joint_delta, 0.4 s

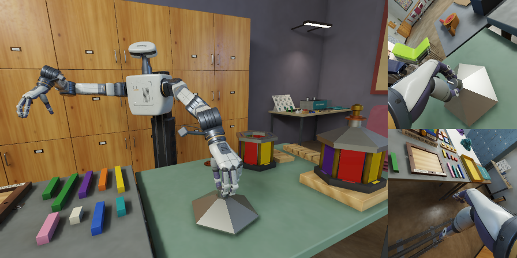R joints 94 57 -80 104 69 -77 47, 601 -271 283, 0 0 -100, 100 0 0, 96, tips 15 -12 123, 21 106 124, 4 106 125, -13 107 122, -28 104 102. L joints 61 43 -29 31 31 -56 25, 674 656 77, 0 0 -100, -72 -69 0, 24, tips 15 -26 124, 24 -65 126, 6 -66 125, -10 -40 63, -21 -39 57. Torso joints 649. Base. Camera 1164 759 368, -91 -35 -21, -35 94 -4

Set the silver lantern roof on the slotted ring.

R500501500501500500500500 L501510502528500475505485t502482495i499509497m500509497r500500495l500500497 B500500500
